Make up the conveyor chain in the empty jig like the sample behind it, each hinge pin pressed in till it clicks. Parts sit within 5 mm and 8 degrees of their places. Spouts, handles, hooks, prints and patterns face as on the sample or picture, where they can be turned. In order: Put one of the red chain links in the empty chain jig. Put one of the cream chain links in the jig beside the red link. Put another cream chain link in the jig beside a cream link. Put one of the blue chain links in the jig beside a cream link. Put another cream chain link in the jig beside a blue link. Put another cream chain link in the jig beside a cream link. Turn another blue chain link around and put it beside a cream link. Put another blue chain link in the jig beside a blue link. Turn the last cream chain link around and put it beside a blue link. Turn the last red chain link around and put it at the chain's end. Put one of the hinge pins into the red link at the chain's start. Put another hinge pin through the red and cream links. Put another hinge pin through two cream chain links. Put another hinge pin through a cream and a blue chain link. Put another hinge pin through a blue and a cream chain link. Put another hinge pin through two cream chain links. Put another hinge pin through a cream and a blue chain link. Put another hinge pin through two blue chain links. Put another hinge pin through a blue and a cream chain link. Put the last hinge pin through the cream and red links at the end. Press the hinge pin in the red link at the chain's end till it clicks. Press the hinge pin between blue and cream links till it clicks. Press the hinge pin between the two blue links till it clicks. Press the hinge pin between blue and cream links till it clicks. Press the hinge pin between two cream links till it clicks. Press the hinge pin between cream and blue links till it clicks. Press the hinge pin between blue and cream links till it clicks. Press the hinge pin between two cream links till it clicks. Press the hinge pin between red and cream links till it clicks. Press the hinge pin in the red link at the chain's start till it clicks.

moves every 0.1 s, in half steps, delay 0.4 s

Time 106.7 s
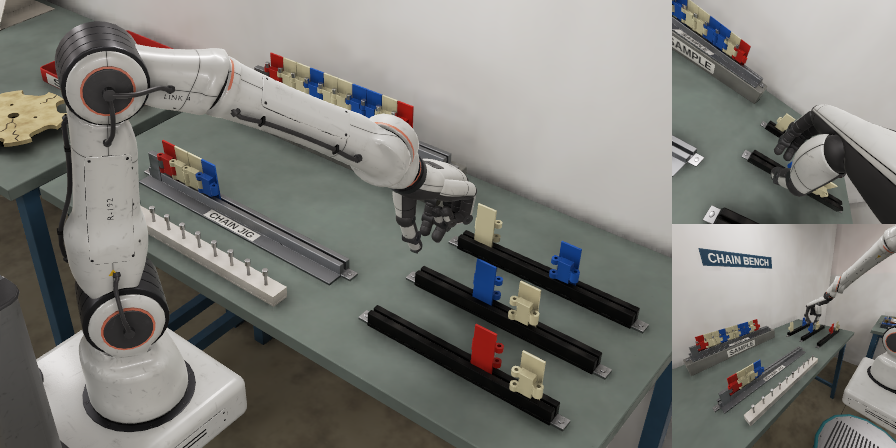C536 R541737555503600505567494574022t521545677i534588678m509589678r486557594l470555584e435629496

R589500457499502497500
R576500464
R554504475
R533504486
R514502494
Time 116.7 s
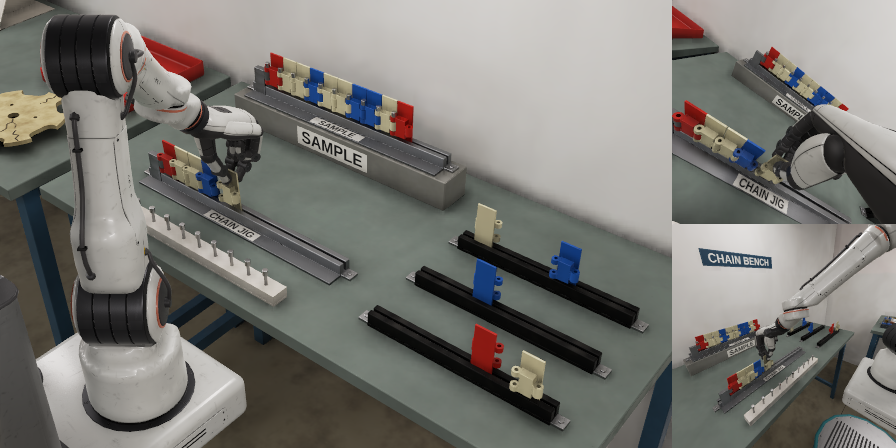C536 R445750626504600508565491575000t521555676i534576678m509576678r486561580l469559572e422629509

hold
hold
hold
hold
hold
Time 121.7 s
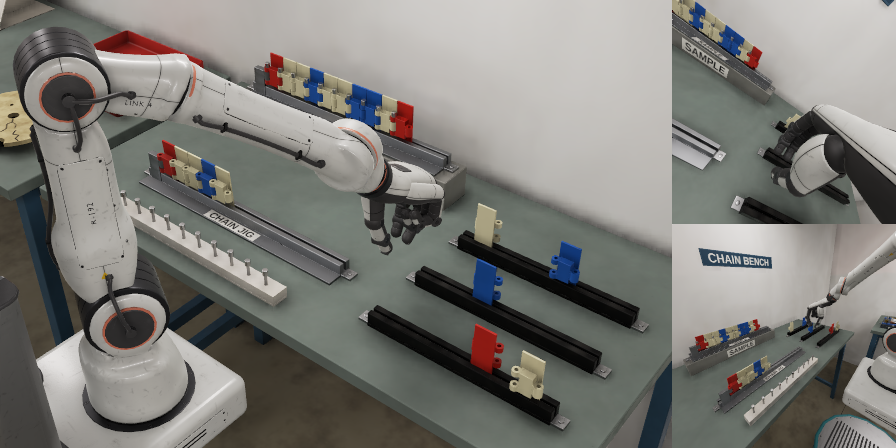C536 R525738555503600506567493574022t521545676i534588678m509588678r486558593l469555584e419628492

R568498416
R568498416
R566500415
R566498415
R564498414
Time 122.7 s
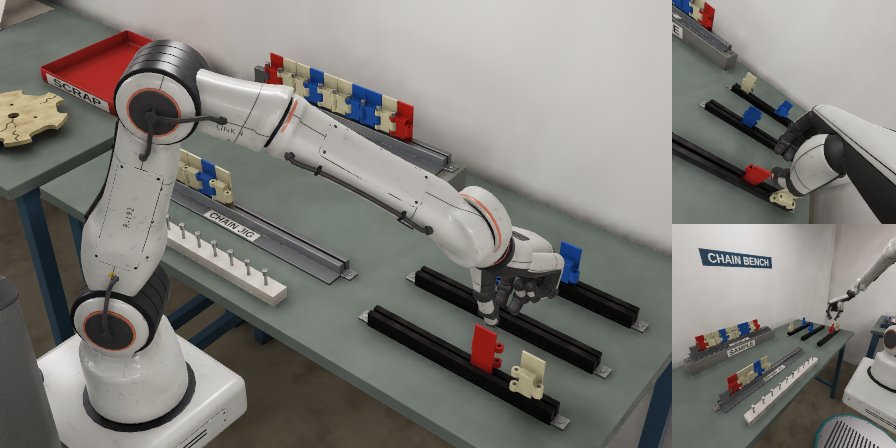C536 R563737509503600505567495574022t521545676i534588678m509588678r486558593l469555584e449632489

R504504493
hold
hold
hold
hold
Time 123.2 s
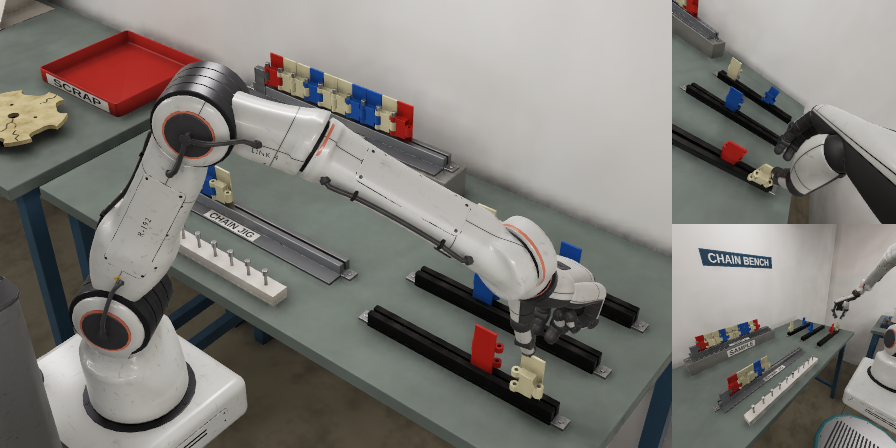C536 R573739496503600505568495573022t521545676i534588678m509588678r486558593l469555584e459636485

hold
R496498503
R494498503
R495498504
hold
hold
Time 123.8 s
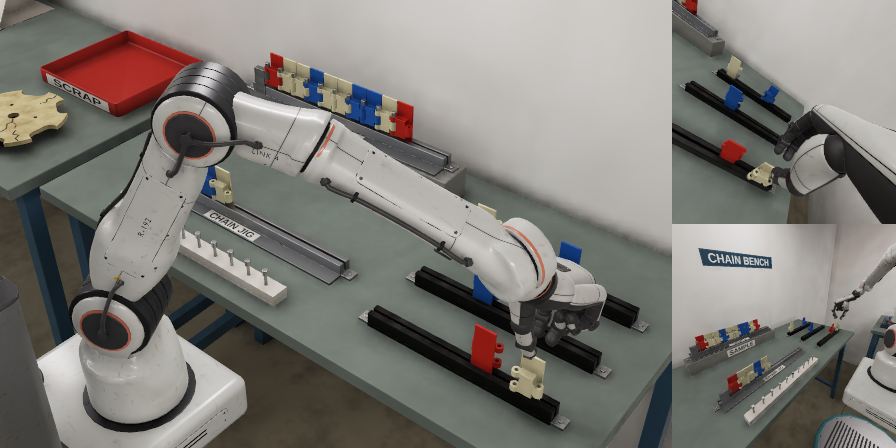C536 R573739495503600504568495573022t521545676i534588678m509588678r486558593l469555584e459636485

hold
R498510499t500504500i500496500m500495500
R500522500i500495500m500494500
R499536502t500504500i500495500m500494500
R499542502t500504500i500495500m500494500
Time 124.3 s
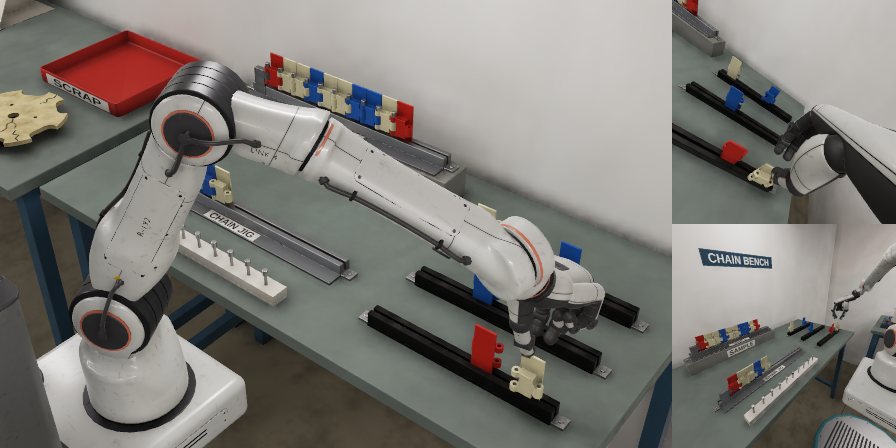C536 R572739496503600504568495573022t521545676i534588678m509588678r486558593l469555584e459636485

R497538501t500504500i500495500m500494500
R498526499t500504500i500495500m500494500
R497512501t500504500i500495500m500495499
Rt500501500i500494500m500498499
Rt500502499i499499499m500498499
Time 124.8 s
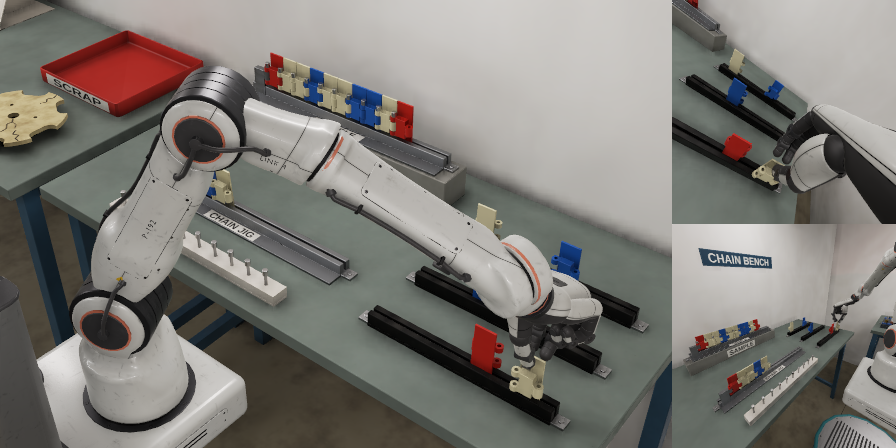C536 R573748496503600504568495573009t521551676i534582678m509580678r486558593l469555584e462638484

Rt501507498i499498499m499496498r500500498l501500498
Rt501512496i499498498m499494497r500500496l501501496
Rt501512496i499496498m499493497
Ri499496498r499500496l501501496
Rm500492497r499500496l501501497
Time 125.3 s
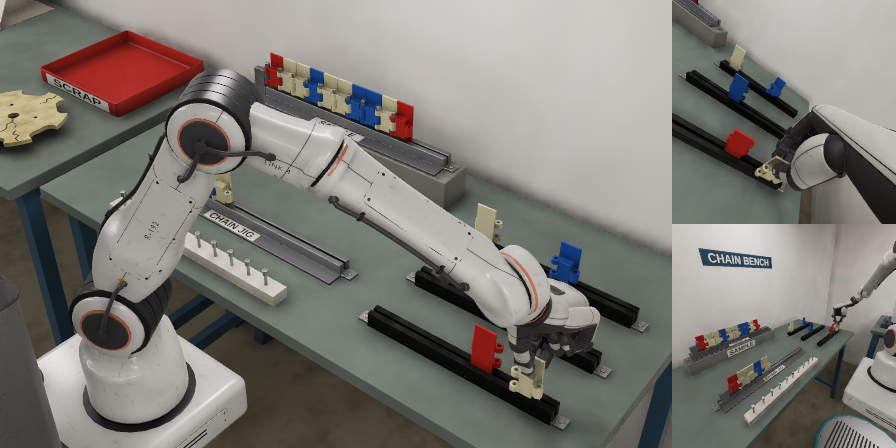C536 R573750496503600504568495573002t521553677i533575678m509576678r486558593l469555584e463638484

R498496499r500500496l501501497
R498490499r500501496l500501497
R498482499
R497470501r500501496l500501497
R496458503
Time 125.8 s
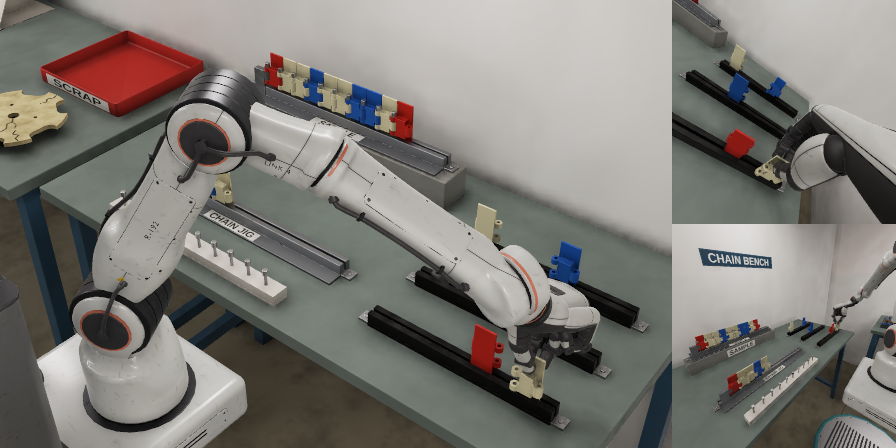C536 R573750496503600504568495573000t521554676i533575677m509575678r486558587l470557578e463638484

R494440506499500502500r500501497l500501497
R492428511
R485418519i499496499r499502498
R478414529500500500500
R467424544
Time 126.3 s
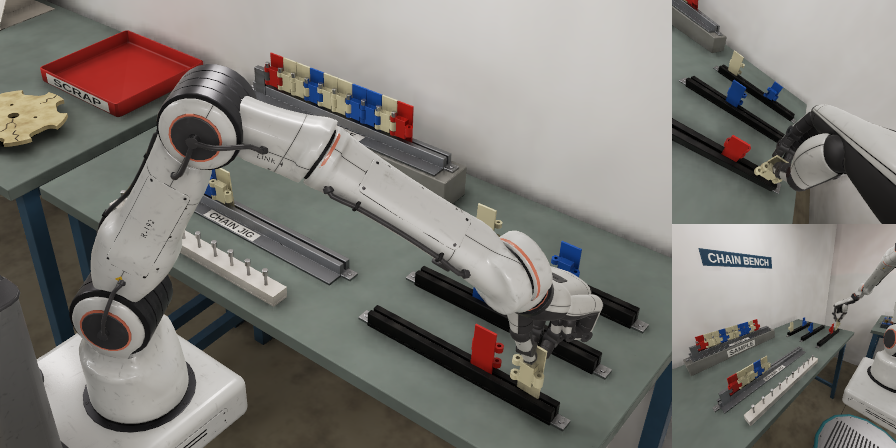C536 R572743496503600504568495573000t522554676i533575677m510574678r486559582l469558574e461637484

R455442558
R446464571
R438480582
R432496588
R430502587
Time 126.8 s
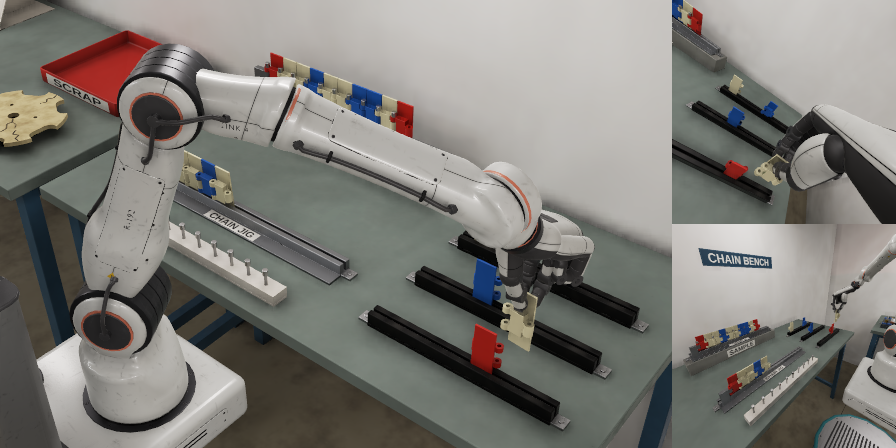C536 R567723504503600504568495573000t522554676i533576678m510574678r486560580l469559573e449632488

R430508587
R430510587503500499500
R428514586
R428514584
R426516583
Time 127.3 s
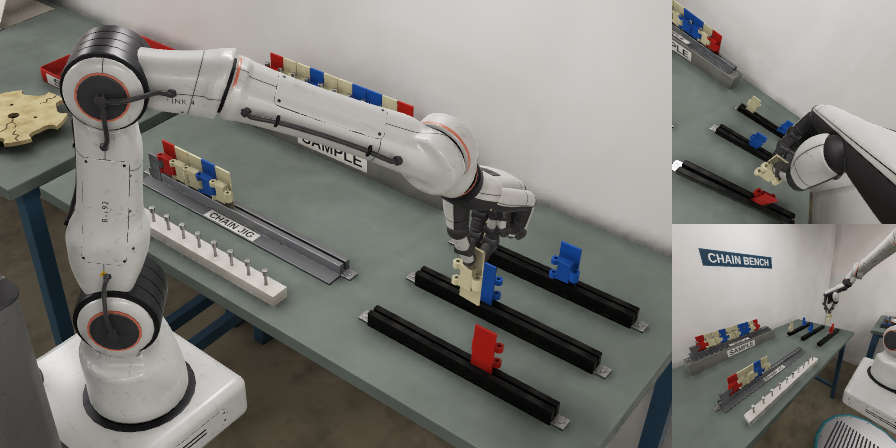C536 R549720527503600503568495573000t522554676i533576678m510574678r486560580l469559573e432628493

R426516583
R425516580
R423516579
R423516579t499511497i500497499m499494497r500501499
R422516578503500499500
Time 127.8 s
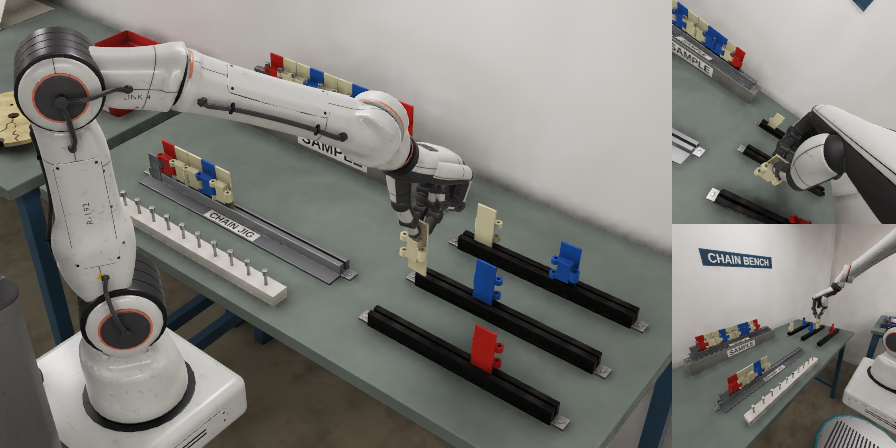C536 R530724550504600504568495573000t522554676i533576678m510574678r486560580l469559573e417628491

R420516577
R419516574
R420516573
R421516571
R421516571
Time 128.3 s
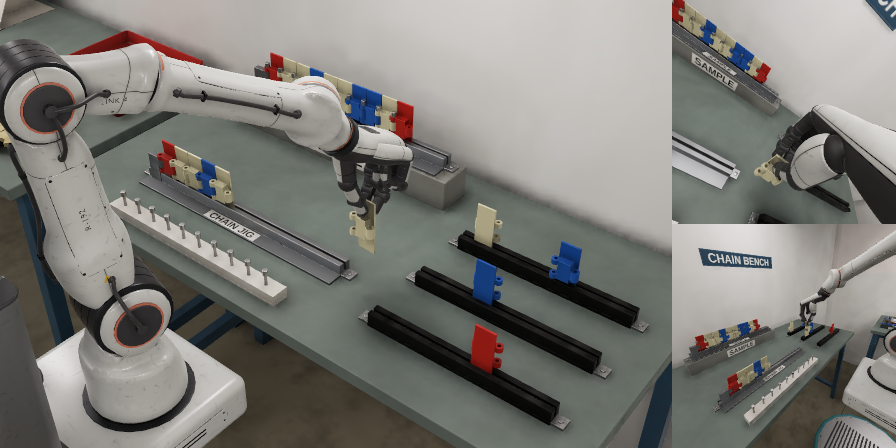C536 R509729572504600504568494573000t521554676i534576678m509574678r486561579l469559572e411629485

R419516570
R416516571
R415516570
R413518569502500501500
R416518568
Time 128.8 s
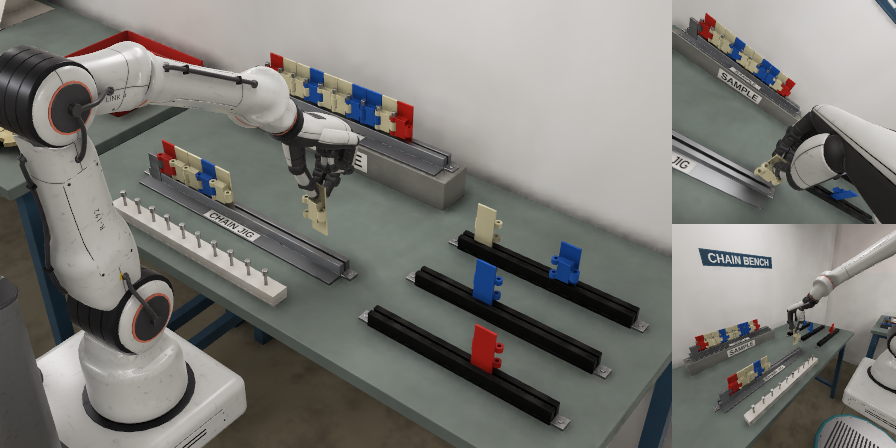C536 R488734591505600504568494573000t521554676i534576678m509574678r486561579l469559572e414629482

R420518564504498502500
R426518558
R442516544
R462514529502500501500
R481510515
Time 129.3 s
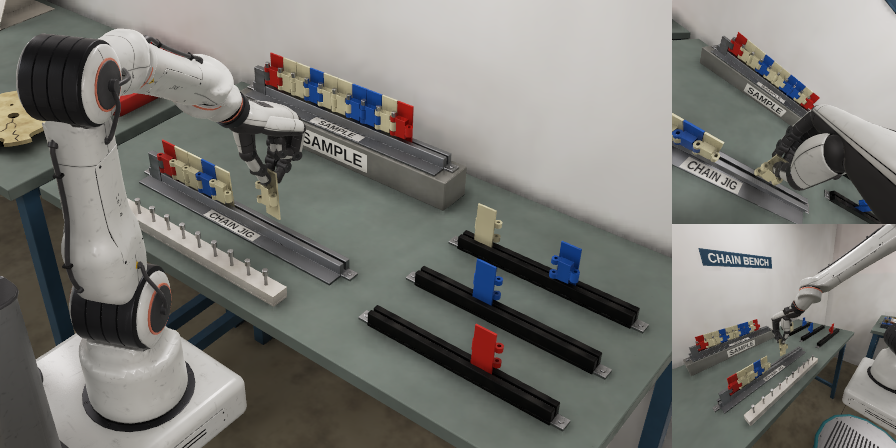C536 R464739611505600504568493573000t521554676i534576678m509574678r486561579l469559572e421628490

R494508503
hold
hold
hold
hold
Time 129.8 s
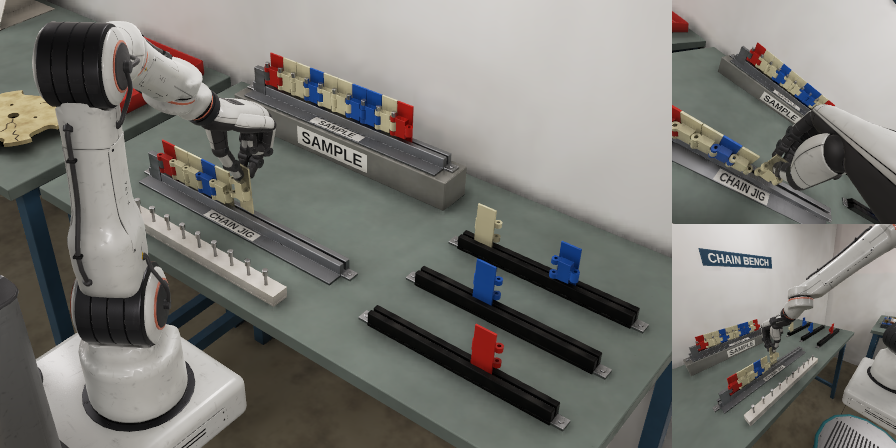C536 R452743620505600505568493573000t521554676i534576678m509574678r486561579l469559572e422628501

hold
R503498495
R505498496
hold
hold
hold
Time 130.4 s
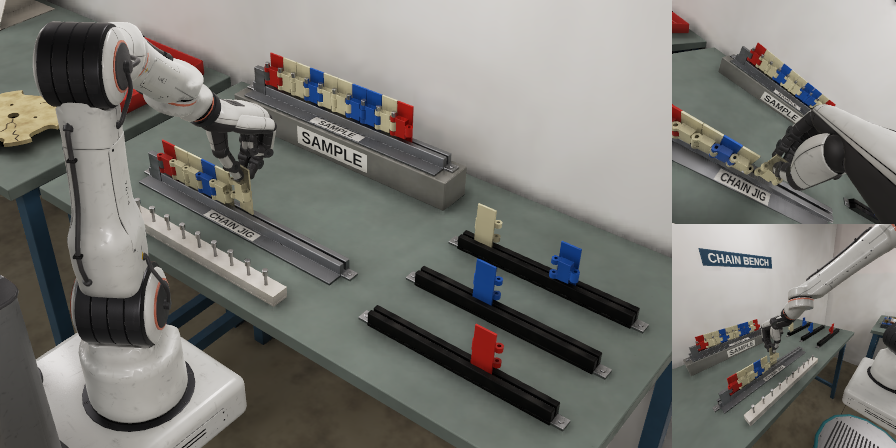C536 R453743620505600506568493573000t521554676i534576678m509574678r486561579l469559572e422628500

R501500498500496500500
R501502498503488499500
R503504499505486498500
R500506500504490500500
R500510500502494501500
R501510498
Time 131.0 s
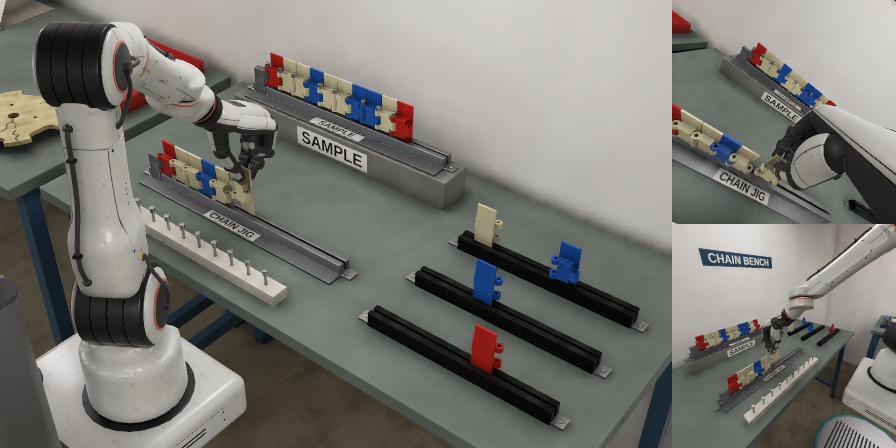C536 R453743620505600506566493575000t521554676i534576678m509574678r486561579l469559572e422628500

R502508496
R501508498
R501510498
R501510498
R501508498
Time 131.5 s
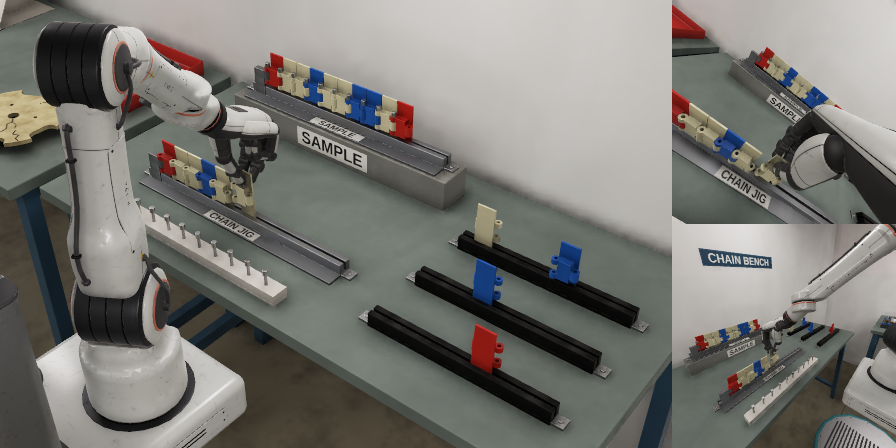C536 R453746620505600508561491579000t521554676i534576678m509574678r486561579l469559572e422628500

R501508498
R499508497t498512496i499497499
R500506496
R501504498
R501504498
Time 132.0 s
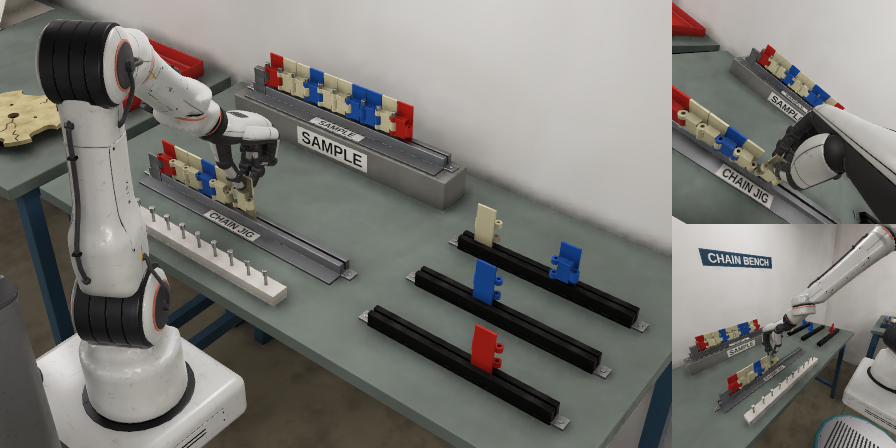C536 R453749620505600508561491579000t521554676i534576678m509574678r486561579l469559572e423628502

R501504498
R499504497
R501498498
hold
hold
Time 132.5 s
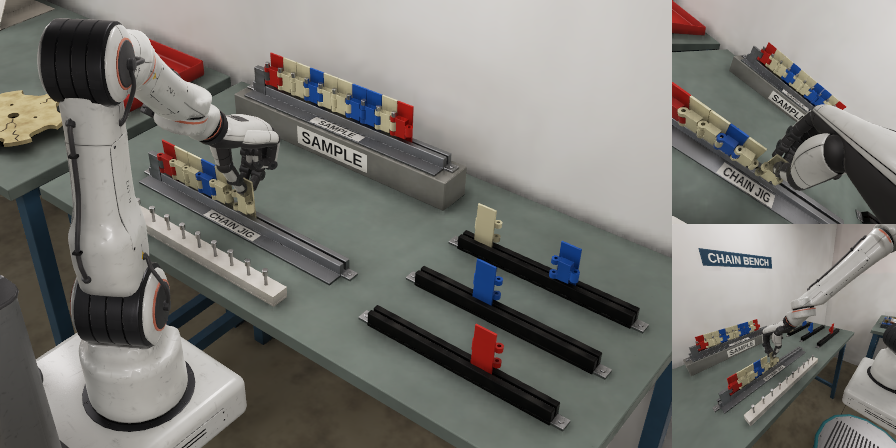C536 R453751620505600508561491579000t521555676i534576678m509574678r486561579l469559572e423628503

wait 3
R498496499
R494496503
R490496506t500511496
R489498508
R489498508
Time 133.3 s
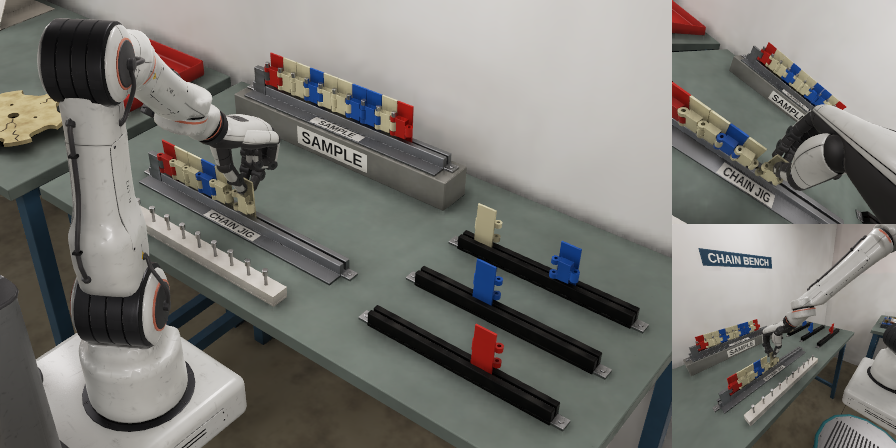C536 R453751620505600508561491579000t520555676i534576678m509575678r486561579l469559572e423628503

R489498508
R492498507
R493498505
hold
hold
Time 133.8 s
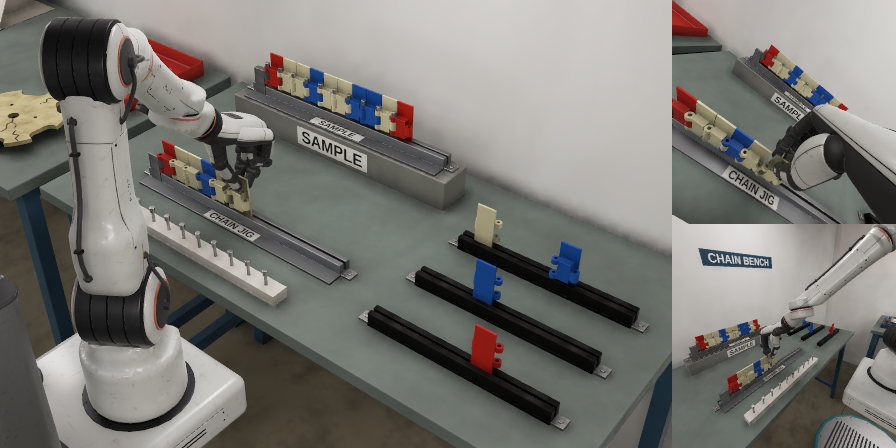C536 R450750622505600508561491579000t520555676i534576678m509574678r486561579l469559572e423628505

hold
Rt500506498i500498499m499496498
R500498496t499500500i500499500m500499500
Rt500499500i500501500m500501500
Rt500499500i500502500m500502500
R499492497t500499500i500503500m500503500
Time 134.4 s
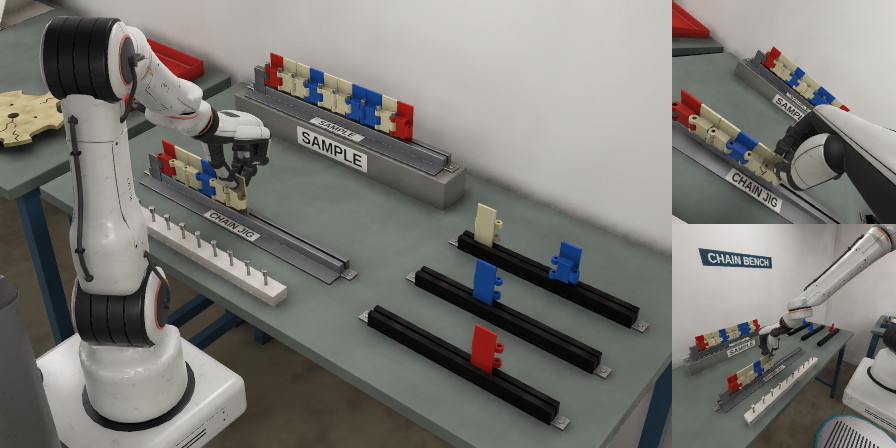C536 R449750624505600508561491579000t520555676i534577678m509574678r486561579l469559572e423629506

R499482497t500498500i500503500m500503500
R505468496t501491500i500509500m500511500r500498505l501498504
R512460491t501493500l500498504
R529458479r500496506l501498508
R549460467500502500500r500498507l501499506
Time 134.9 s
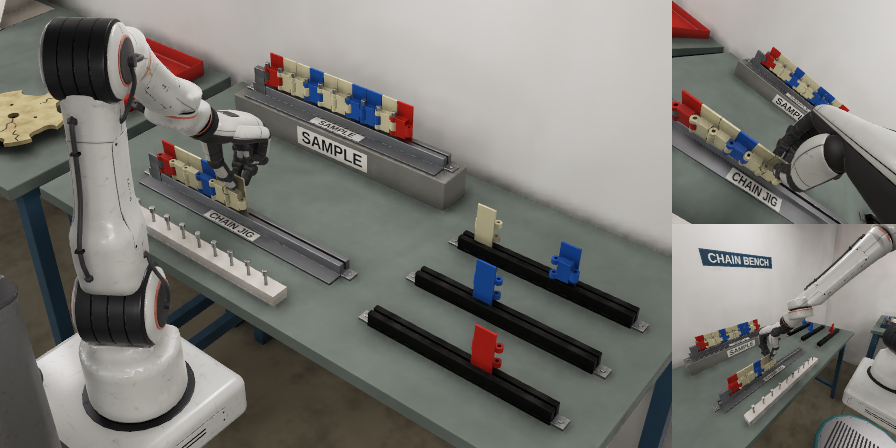C536 R449749623505600508561491579005t520552676i534579678m509577678r486561579l469559572e423628505

R570474454i500501500r500499506l500500504
R584488445497502501500r500500506l500500502
R591494440r500500503l500500502
R595496438498504499500r500500503
R596496436l501500502
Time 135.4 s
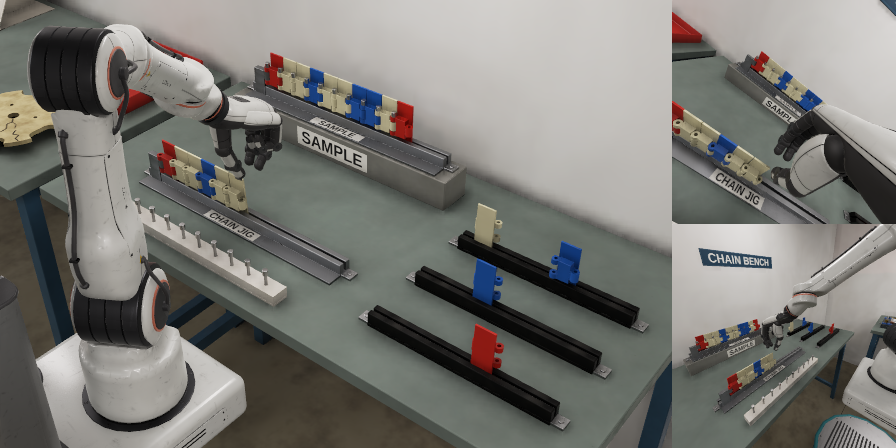C536 R457739618505600509561490578021t521545676i534587678m509588678r486557588l469556581e422628496

R595498438498502499500l501499501
R592498438498502499500l501499501
R589496441498502499500
R589496441498502499500
R589498441496502498500
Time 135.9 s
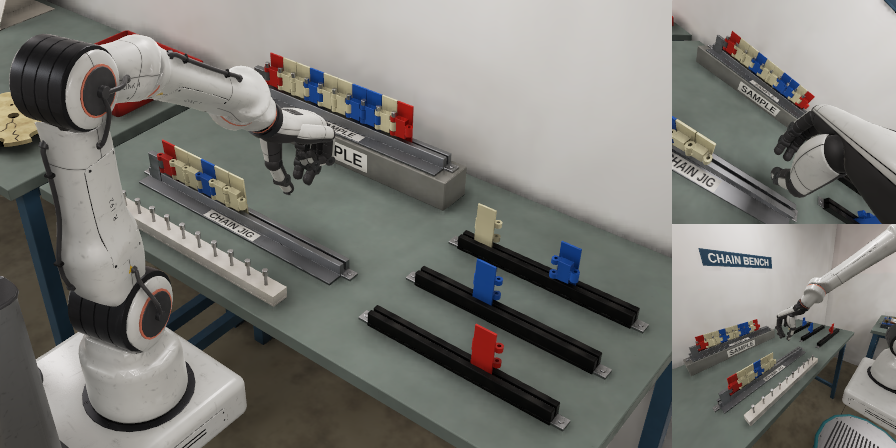C536 R481738602504600508563492577022t521545676i534588678m509588678r486557594l469556584e420628489

R589498441496504498500
R592498438
R595500438498502499500
R595500438498502499500
R595498438
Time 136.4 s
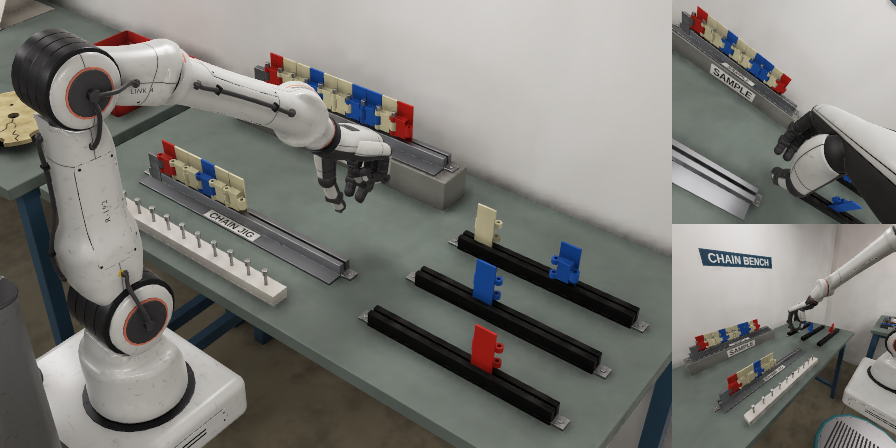C536 R505738587504600507564493576022t521545676i534588678m509588678r486557594l470555584e420628491

R595498438496502498500
R594498439496504500500
R594498439
R589498441498502499500
R585500444
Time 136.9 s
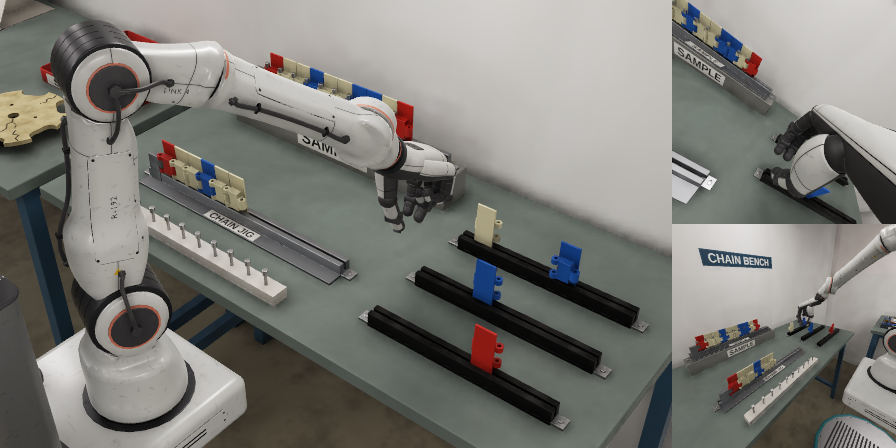C536 R531737570503600506566494575022t521545676i534588678m509588678r486557594l470555584e428628496

R568502455498502499500
R550504466
R529504479499502497500
R512504491
R501502498
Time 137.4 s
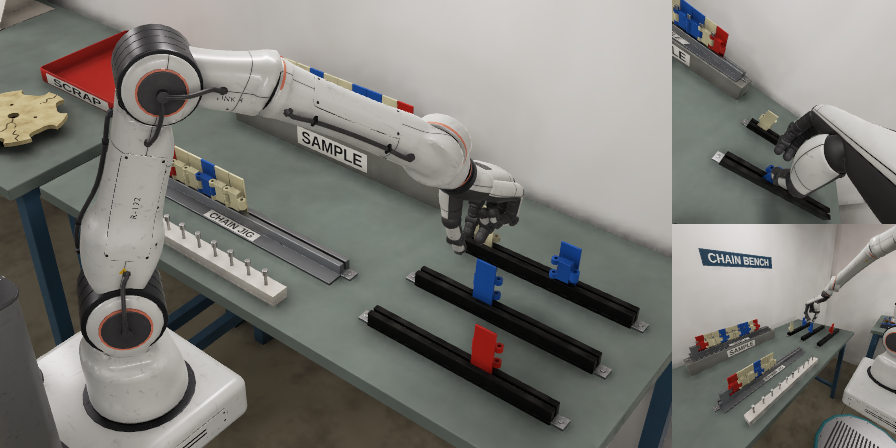C536 R556737554502600504567495574022t521545676i534588678m509588678r486557594l470555584e444631499

hold
hold
hold
hold
hold
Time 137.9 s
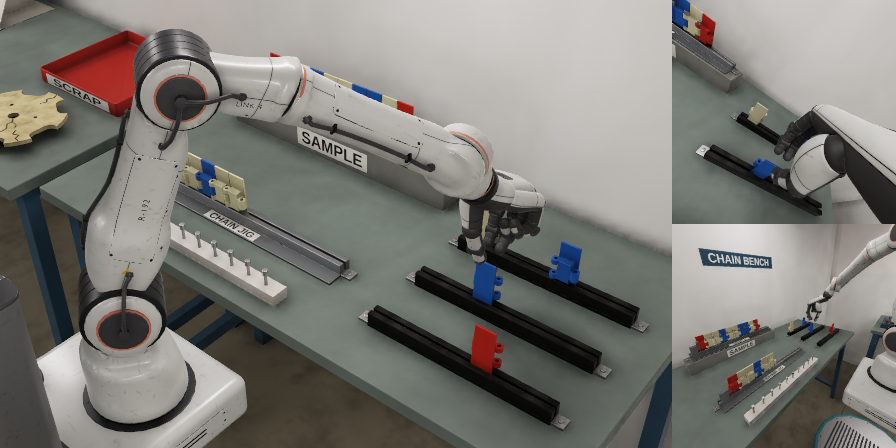C536 R562739550503600504568495573022t521545676i534588678m509588678r486557594l470555584e450633499

R497498501
R495498502
hold
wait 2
R499510502t500504500i500496500m500494499
R500524504
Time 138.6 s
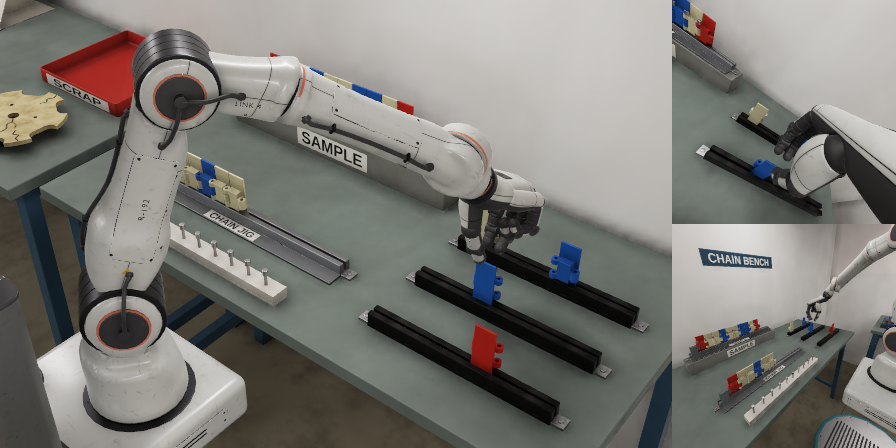C536 R561739551503600504568495573022t521545676i534588678m509588678r486557594l470555584e450632499

R498540504t500504500i500495500m500494499
R499546502t500504500i500495500m500495500
R498540499i500495500m500496500
R498528499t500503500i500495500m500496500
Rt500504500i500495500m500495500
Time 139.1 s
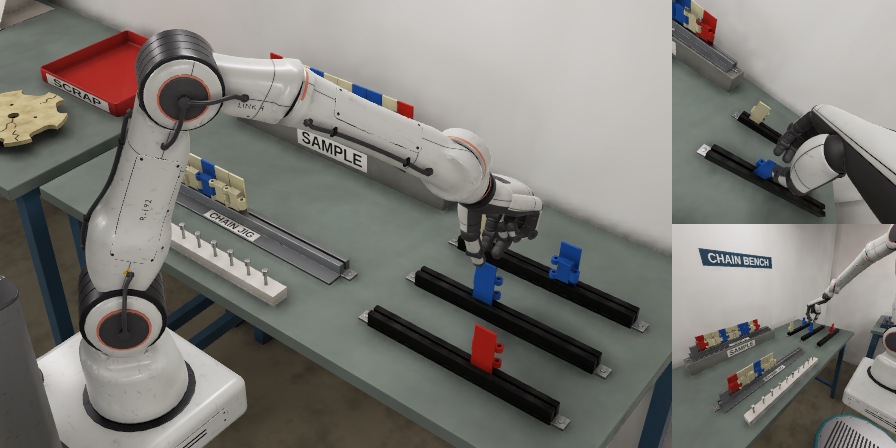C536 R561742552503600504568495573014t521548676i534584678m509582678r486557594l470555584e451633500

R498502499i500495500
Rt500499500i500497500m499500500
Rt500504498i499499499m499498498r500500499
Rt501509497i499498498m500496497r500500496l500501497
Rt501512496i499496498m500495497l501501496
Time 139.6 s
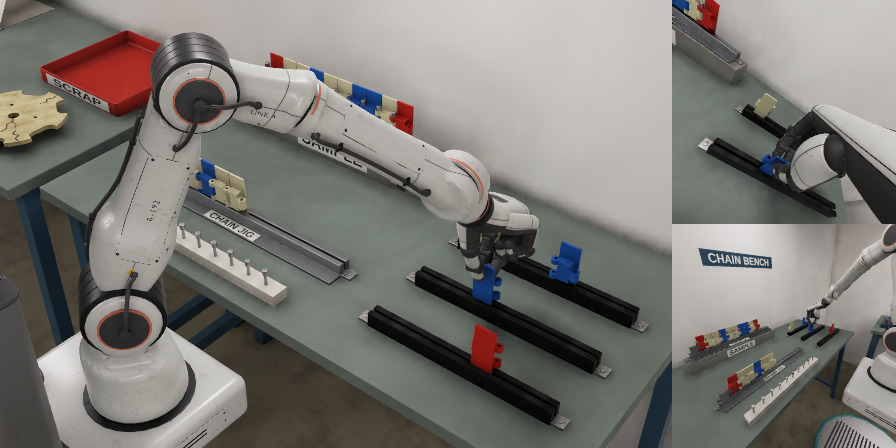C536 R561750552503600504568495573003t521553677i534577678m509576678r486557594l470555584e455635501

Rm500495498r500500496
Rt501510497i499496499r500500496l501501496
R498496499r500500496
R498490499r500501496l500501497
R498484499m499494497r500501496l500501497
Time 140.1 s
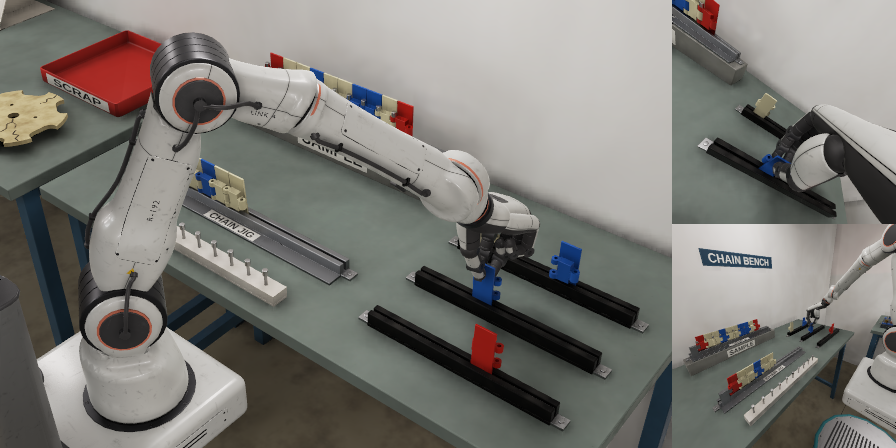C536 R561751552503600504568495573000t522554676i534575677m509576677r486557590l470556581e455635501

R498470499
R497460501500502500500r499501496l500501497
R488456505500510500500
R478460511500518500500r499501497l500501497
R472472514498524499500
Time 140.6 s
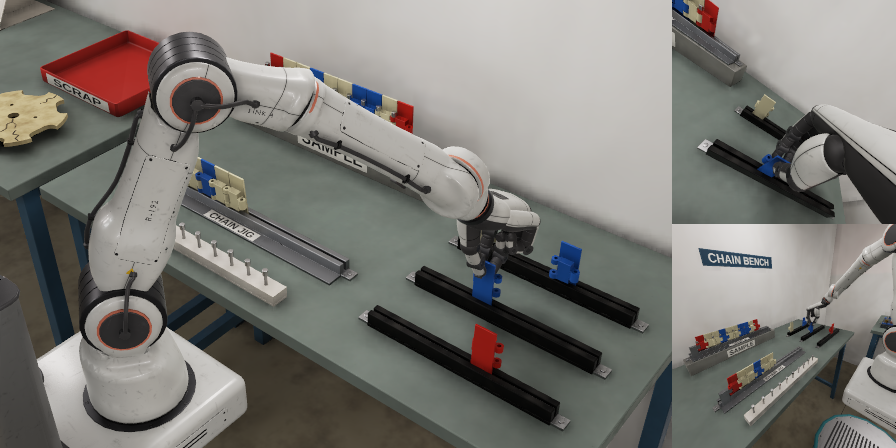C536 R561748552503600504568495573000t522554676i533575678m509576677r486557584l470558576e454634501

R468486517497526501500t500510497m500495498r500502499
R466494520499526502500
R469494520500526500500
R471496516500526500500r500502499
R472498514500524500500
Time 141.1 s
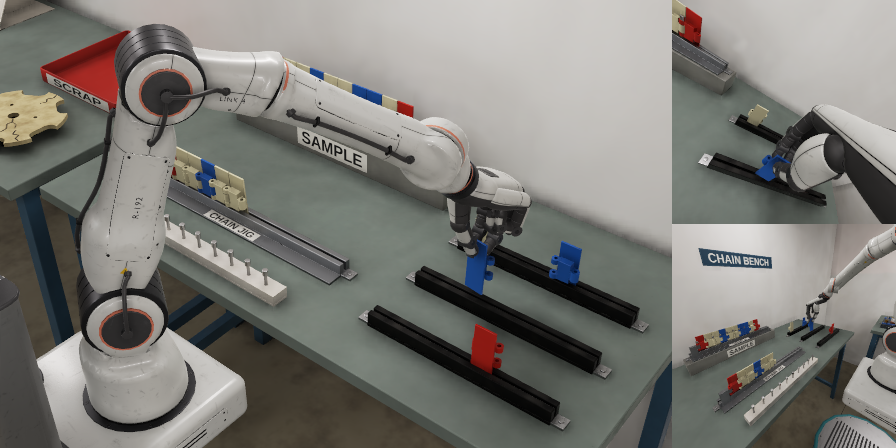C536 R557739554504600503578495563000t522554676i533575678m509575677r486558580l469559572e445631500

R474498515500522500500
R474498515499522502500
R473500517497524501500
R470498518498526499500
R469498520500528500500
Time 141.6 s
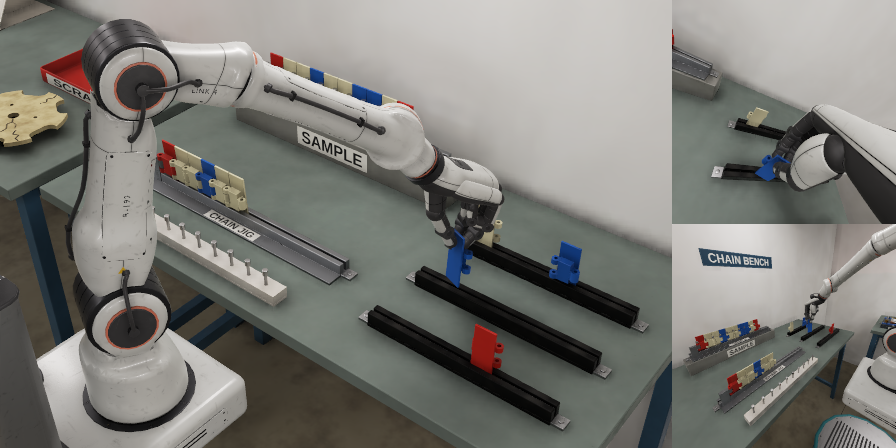C536 R549739559504600502590495543000t521555676i533575678m509575677r486561579l469559572e436629499

R467500519500530500500
R466500520500532500500
R454500527499542502500
R440498536499554502500
R434498542498560499500
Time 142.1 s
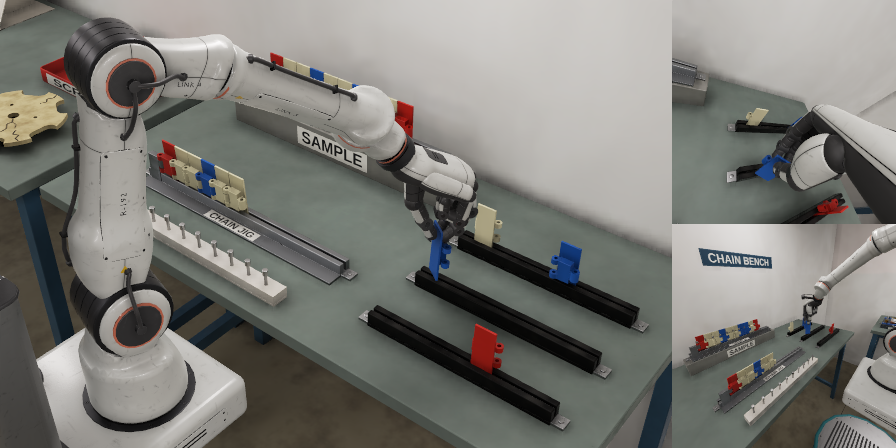C536 R541739564504600501598496520000t521555676i533575678m509575677r486561579l469559572e432628499

R432502543497562501500
R429504543498562504500
R430504542500562504500
R430502542500562504500
R430504542500562504500
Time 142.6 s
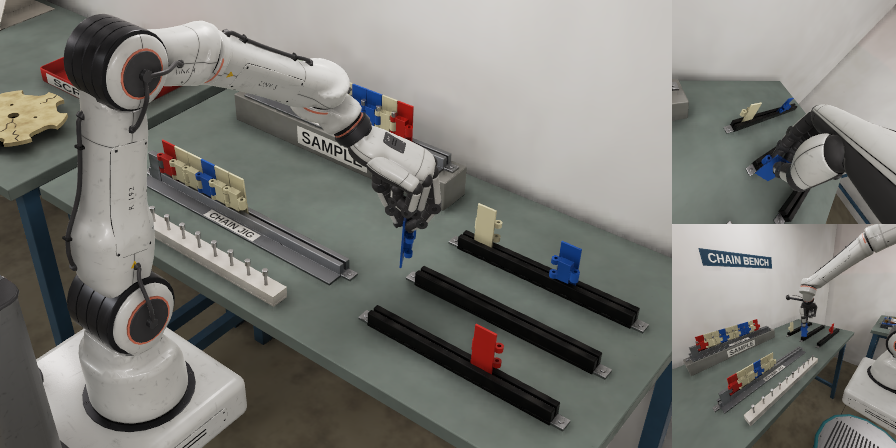C536 R527739573505600500596495474000t521555676i533575678m509575677r486561579l469559572e431629504

R427504543500562504500
R428504541500562504500
R428504541500562504500
R428504541502564505500
R430504542502564505500
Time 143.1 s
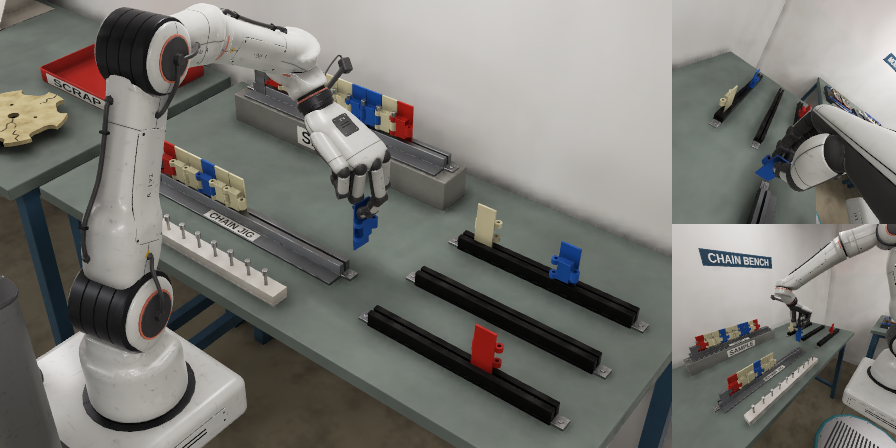C536 R508739584504600498566496425000t521555676i533575678m509575677r486561579l469559572e436634521

R430504542502562505500
R428504541502562505500
R429504539503562504500
R428502541504564505500
R429502539504562505500
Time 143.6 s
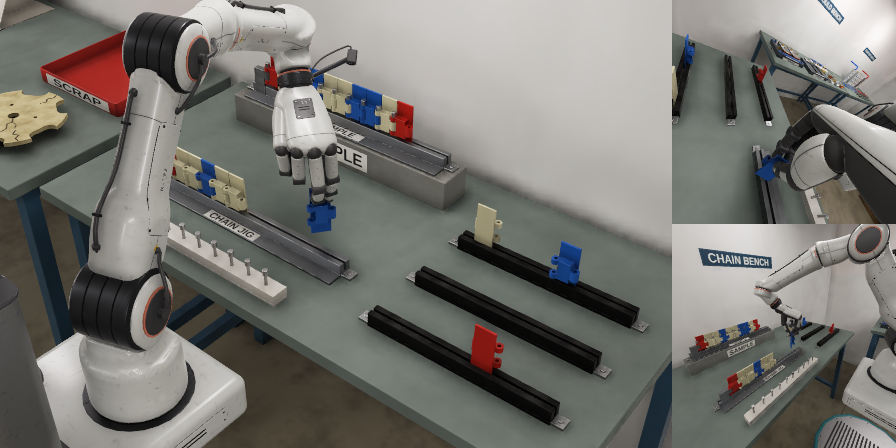C536 R489740596503600497513496401000t521555676i533575678m509575677r486561579l469559572e440643538

R434502537504560505500
R440504536503554504500
R454506527504542505500
R465508518504530505500
R482506508504516505500
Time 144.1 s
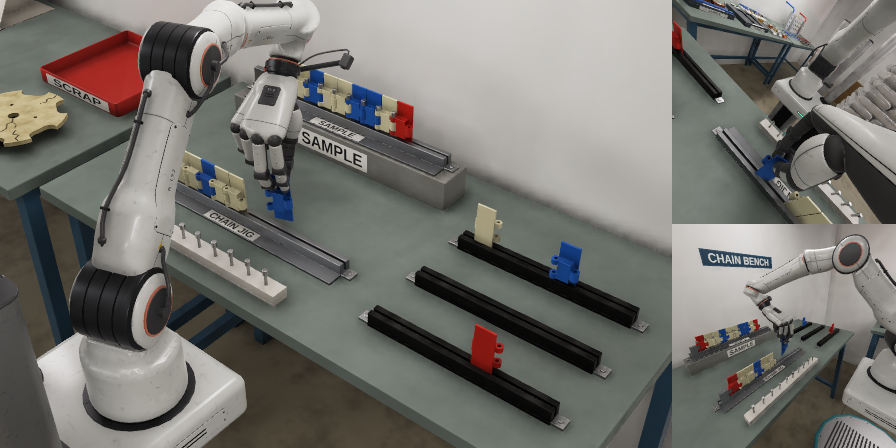C536 R470741607501600497456498410000t521555676i533575678m509575677r486561579l469559572e443650548

R494504503504506505500
Rt499509497
R499500497
hold
hold
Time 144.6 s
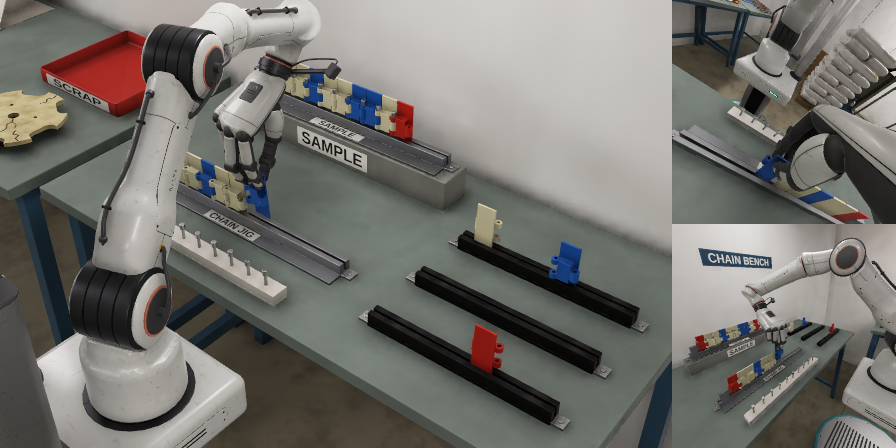C536 R460743613499600497432498426000t521555676i533575678m509575677r486561579l469559572e443652550

hold
hold
R502498496
R503498495
hold
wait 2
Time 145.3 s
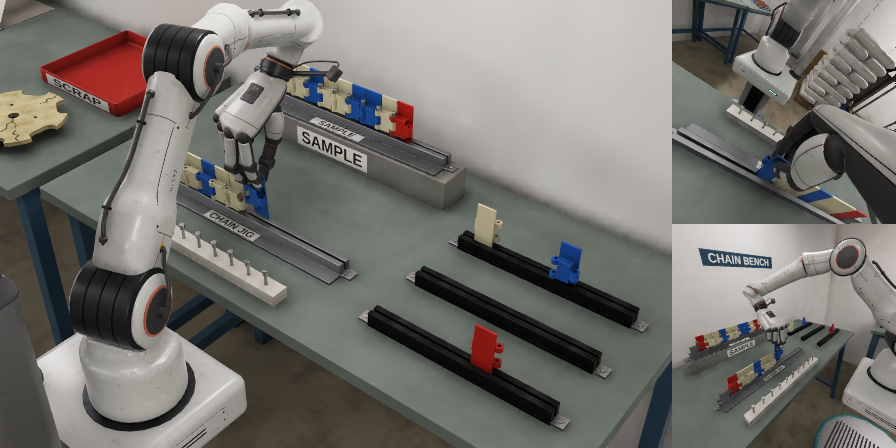C536 R460743613498600498432498427000t521555676i533575678m509575677r486561579l469559572e444652549

R502498496
R505500498497498501500
R507504499495496502500
R504506500495496502500
R503506499496496503500
R502508496
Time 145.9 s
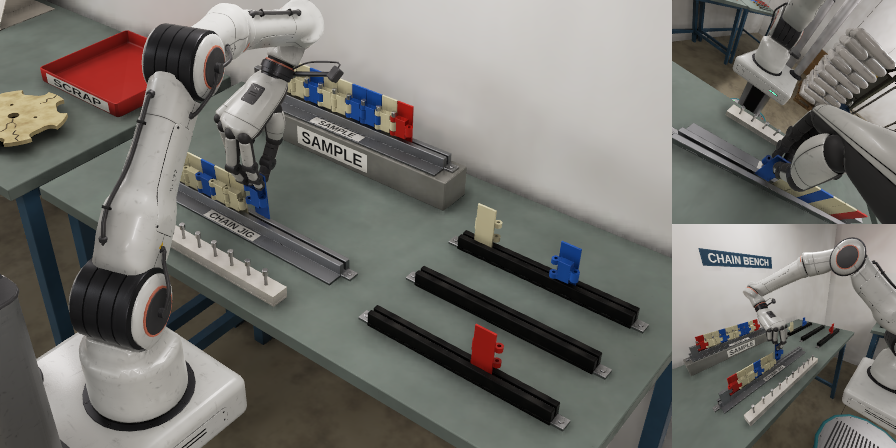C536 R461743613498600498432497427000t521555676i533575678m509575677r486561579l469559572e444652549

R500510496
R499508497
R499508497
R501510498
R502510496
